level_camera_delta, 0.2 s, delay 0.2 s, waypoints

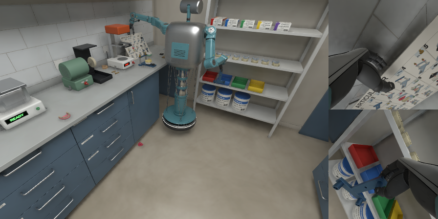R 692 723 1832, 28 96 10, 12 -13 98, 24, tips 15 26 124, 23 65 125, 6 66 125. L -420 415 2244, 16 94 -30, 81 -29 -50, 53, tips 15 -13 124, 24 -80 126, 6 -80 125. Base. Camera 1580, 0 58 81, 100 -1 0

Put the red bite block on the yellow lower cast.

R500499499500500500486t502528490i499486495m500484493 L500514500500500500501t500501500i500500500m500499500 B500499500
